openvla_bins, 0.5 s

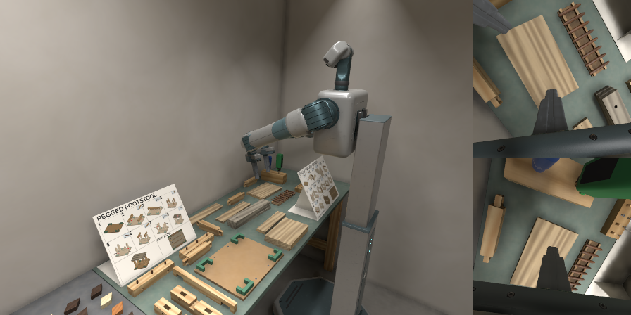R 229 94 1976, 15 99 7, 89 -10 -45, 0. L 140 135 1857, 20 96 20, 47 8 -88, 0. Base. Camera 823, 1 -95 -31

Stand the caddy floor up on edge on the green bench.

152 134 126 137 124 139 0 135 161 70 151 120 153 0 128 128 128
